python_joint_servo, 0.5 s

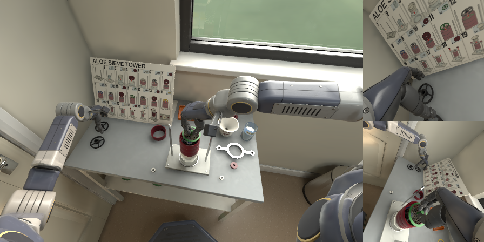R joints 49 99 -100 115 82 -42 19, 424 -69 225, 0 1 -100, 61 79 0, 3, tips 15 36 124, 24 53 125, 7 55 126, -10 43 56, -22 42 51. L joints 45 45 -54 64 31 -57 8, 626 336 55, -1 -1 -100, -100 -8 1, 88, tips 15 5 124, 24 -98 125, 6 -98 125, -10 -41 66, -21 -39 60. Torso joints 608. Base. Head -5 52. Camera 109 -6 683, 62 -6 -79, -9 -100 0
right.servo_j([0.849, 1.725, -1.739, 2.014, 1.436, -0.724, 0.337])
right.gripper.move(0.003)
right.move_thumb(0.015, 0.036, 0.124)
right.move_index(0.024, 0.053, 0.125)
right.move_middle(0.007, 0.055, 0.126)
right.move_ring(-0.010, 0.043, 0.056)
right.move_little(-0.022, 0.042, 0.051)
left.servo_j([0.782, 0.788, -0.947, 1.119, 0.537, -1.002, 0.137])
left.gripper.move(0.088)
left.move_thumb(0.015, 0.005, 0.124)
left.move_index(0.024, -0.098, 0.125)
left.move_middle(0.006, -0.098, 0.125)
left.move_ring(-0.010, -0.041, 0.066)
left.move_little(-0.021, -0.039, 0.060)
torso.move(0.608)
base.move(0.000, 0.000, 0.000)
head.move(-0.089, 0.900)

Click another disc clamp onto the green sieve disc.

right.servo_j([0.837, 1.722, -1.744, 2.026, 1.409, -0.724, 0.374])
right.gripper.move(0.000)
right.move_thumb(0.014, 0.043, 0.122)
right.move_index(0.023, 0.050, 0.124)
right.move_middle(0.006, 0.049, 0.123)
right.move_ring(-0.011, 0.043, 0.056)
right.move_little(-0.021, 0.041, 0.051)
left.servo_j([0.754, 0.828, -0.915, 0.972, 0.574, -0.915, 0.082])
left.move_middle(0.006, -0.099, 0.125)
